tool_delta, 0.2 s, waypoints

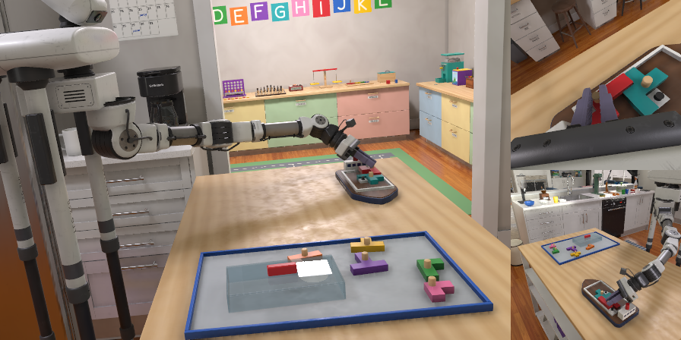R 353 463 1670, 75 58 -33, -40 0 -92, 13. Base. Camera 525, -2 26 97, 100 9 0

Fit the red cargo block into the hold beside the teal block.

R497500503500500500487 B500500500
